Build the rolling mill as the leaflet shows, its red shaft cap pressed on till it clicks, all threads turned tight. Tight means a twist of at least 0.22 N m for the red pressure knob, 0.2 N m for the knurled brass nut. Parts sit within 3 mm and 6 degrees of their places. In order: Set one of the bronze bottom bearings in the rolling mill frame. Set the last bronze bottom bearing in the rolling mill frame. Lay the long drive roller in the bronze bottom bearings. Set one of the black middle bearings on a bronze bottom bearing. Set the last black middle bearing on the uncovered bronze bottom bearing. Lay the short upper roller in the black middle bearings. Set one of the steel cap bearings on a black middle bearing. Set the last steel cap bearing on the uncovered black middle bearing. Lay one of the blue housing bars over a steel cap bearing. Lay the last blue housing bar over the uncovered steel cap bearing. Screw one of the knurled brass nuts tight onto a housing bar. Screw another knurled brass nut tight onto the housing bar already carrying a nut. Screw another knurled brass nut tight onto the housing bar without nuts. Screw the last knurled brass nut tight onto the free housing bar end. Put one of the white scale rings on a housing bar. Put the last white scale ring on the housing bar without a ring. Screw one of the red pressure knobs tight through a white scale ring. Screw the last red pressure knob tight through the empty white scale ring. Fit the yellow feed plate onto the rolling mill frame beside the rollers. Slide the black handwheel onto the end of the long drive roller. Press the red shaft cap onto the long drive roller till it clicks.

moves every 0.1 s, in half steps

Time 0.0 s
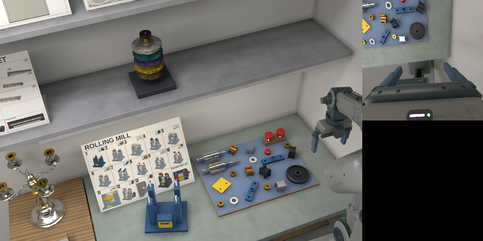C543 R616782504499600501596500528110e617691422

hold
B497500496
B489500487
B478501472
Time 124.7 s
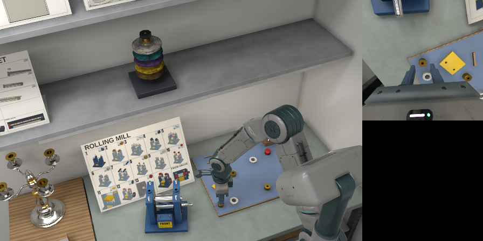C543 R518843495499600500497500600038e561713466

hold
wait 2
R500508500
R500520500502502498500
R500536498
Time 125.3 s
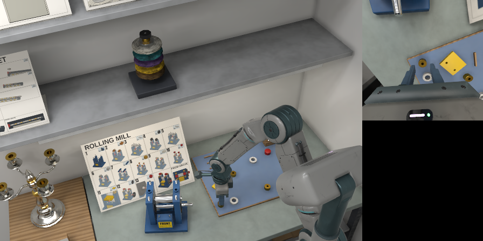C543 R518844495499600500498500600038e560714466

R500544498
R502538500
R502526500
R500514500
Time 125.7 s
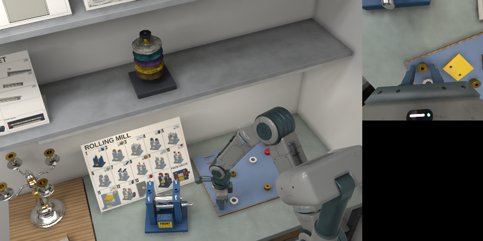C543 R518852495500600501498499600038e556718469

hold
hold
R500500500
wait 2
R500500500500500500461
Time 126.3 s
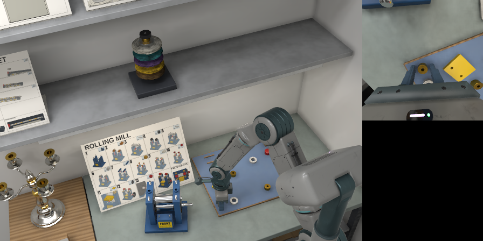C543 R518853495500600501498499600038e555719469

hold
hold
hold
R500492500
R500476500
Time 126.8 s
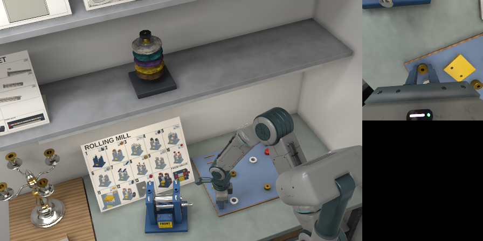C543 R518852495500600501498499600025e556719469

R500452500
R500428500
R500410500500498500500
R498402500500494500500
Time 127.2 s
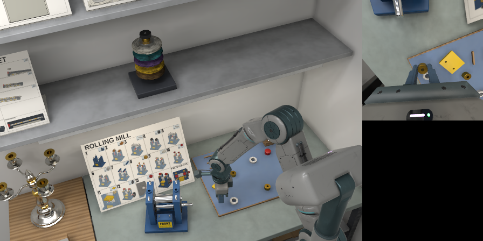C543 R518839495500600501498499600025e562711463

R490406500500484500500
R479416502498470500500
R467434502498454500500
R457454502498438500500
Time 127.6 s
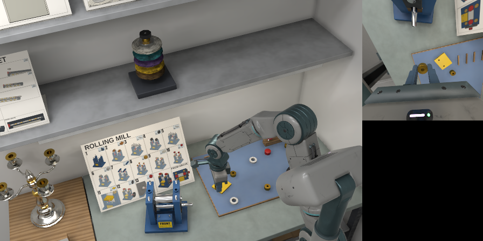C543 R514822495499600500479500598025e568705457

R449470500500428500500
R447476501500424500500
R447478501500424500500
R449478502500424500500
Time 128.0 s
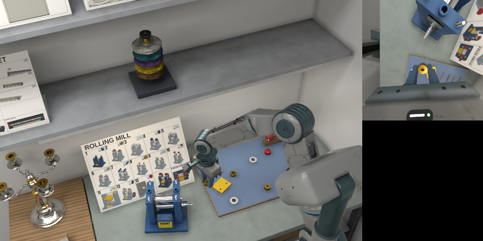C543 R504817495500600500433500574025e567708460

R449478500500424500500
R449478502500424500500
R449478502500424502500
R447478501500424502500
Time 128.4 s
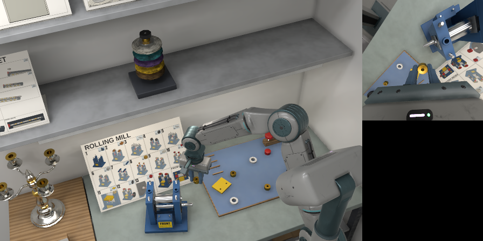C543 R494813495500600500407500536025e565712465

R449476500500424500500
R449476500500424500500
R449478502500426500500
R449478502500426500500
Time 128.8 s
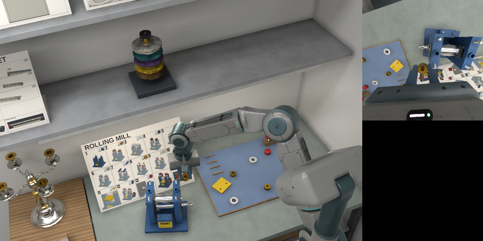C543 R483807496500600500403500477025e561717471

R455482501500434500500
R465488499500448500500
R478498500500466502500
R488510500500482500500
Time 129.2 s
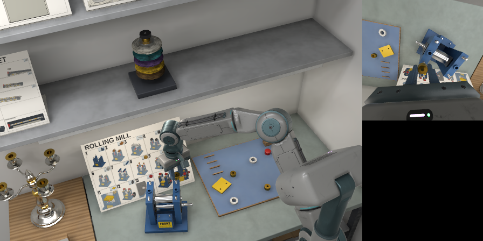C543 R476805495500600500417500445025e557722474

R496516499
R500514500
hold
hold
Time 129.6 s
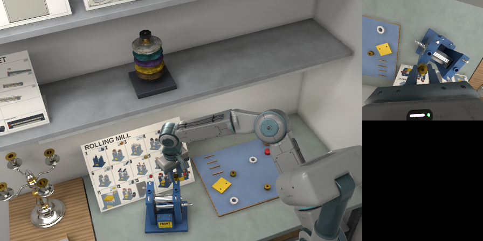C543 R475808496500600500419500441025e556723475

R500500500
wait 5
R502500500
R502502500500500502500
R500504502
R500506502
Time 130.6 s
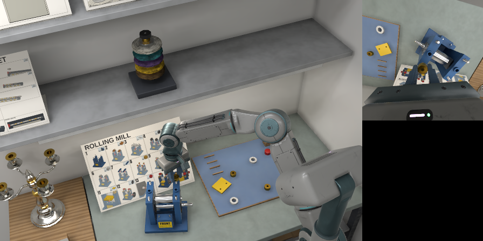C543 R475808496499600499419499441025e556723475

R500508502
R500510500
R500510500
R500510498
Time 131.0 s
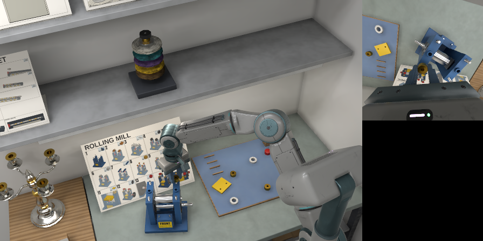C543 R475810496499600499419499441025e556724475

R500512500
R500512500
R500512500
R500510500
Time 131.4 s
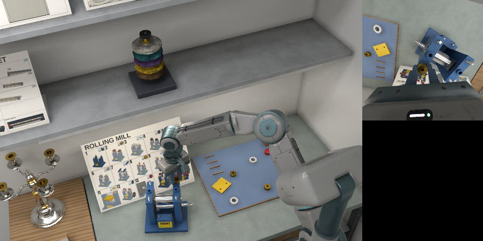C543 R475812496499600499419499441025e556725476

R500508500
hold
hold
R500502500500544500500
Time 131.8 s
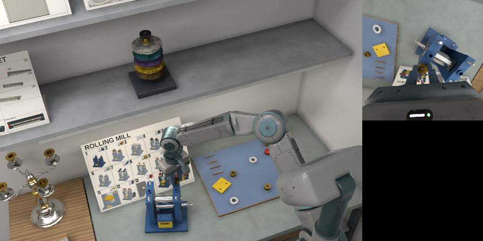C543 R475813496499600499419499441025e556725476

R500500500502590500500
R500500500502616500500
R500500500500618500500
R500500500500618500500
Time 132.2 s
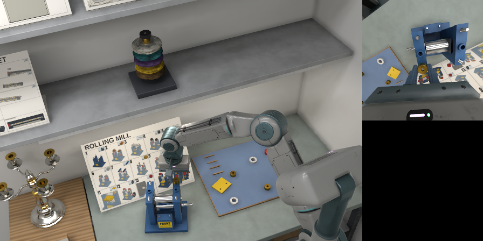C543 R475813496499600500400499507025e553721471

R502500500500618500500
R502500500500618500500e486488477
R502500500500620500500
R502500498500620502500
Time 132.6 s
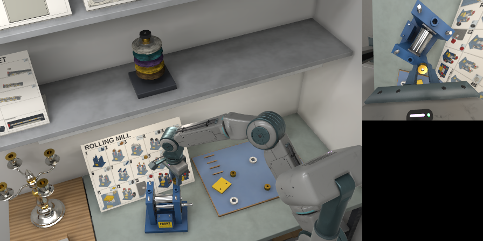C543 R475813496499600500437499578025e550718465

R502500498500618500500
R500500498500618500500
R500500498498618500500
R500500498498618500500
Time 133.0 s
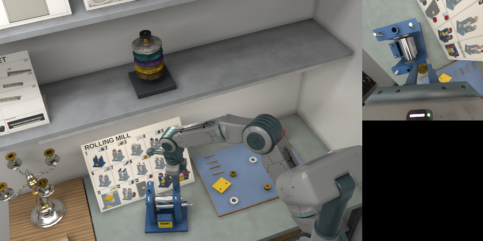C543 R475813496499600500524500597025e546716459

R500500498498618500500
R500500498500618500500
R500500498500618500500
R500500498498618500500
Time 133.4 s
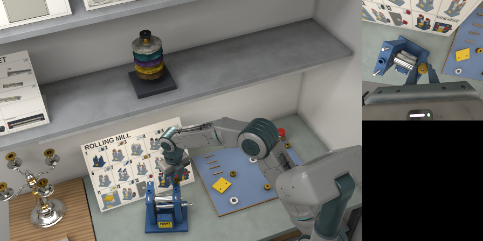C543 R475813496499600501588501548025e542715454

R500500498498618502500
R500500498500618502500
R500500498500618500500
R500500498500618500500
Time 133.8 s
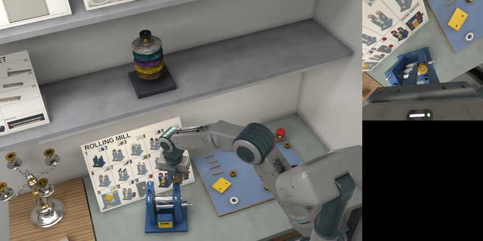C543 R475813496499600500595501469025e538715449

R500500498500618502500
R498500500500618502500
R498500500500618502500
R498500500500618500500
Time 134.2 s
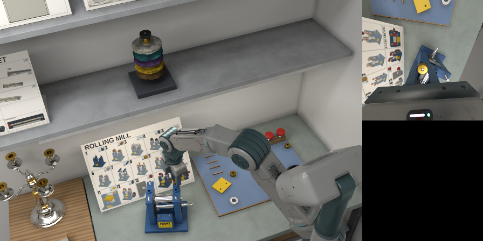C543 R475813496499600500542501409025e534715443

R500500500500612500500
R500500500500572502500
R498500500500530502500
hold
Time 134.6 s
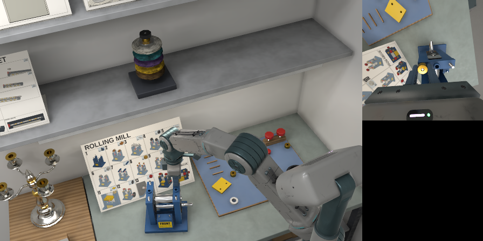C543 R475813496499600500500500400025e532716440

hold
R498500500500500500510
R500500500500500500506
hold
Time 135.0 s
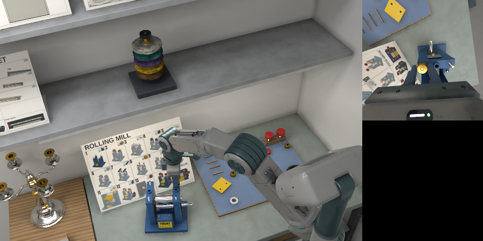C543 R474813496499600500500500400031e531716440

hold
R502500500500492500500
R500500500500454500500
R500500500500412500500
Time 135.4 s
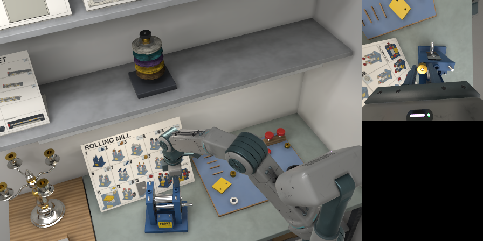C543 R474813496499600500519500402031e532716441

R502500500500386500500
R502500500500382500500
R500500500500382500500
R498498500500382500500
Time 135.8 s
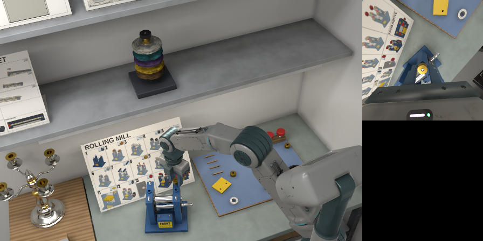C543 R475813496499600500579501439031e536715446

R500498500500382500500
R500498500500382500500
R500500500500382500500
R500500500500382500500
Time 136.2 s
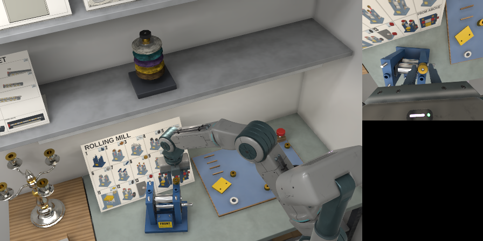C543 R474813496499600500596501526031e540715451

R500500500500382500500
R502500500500382500500
R500500500500382500500
R500500500502382500500
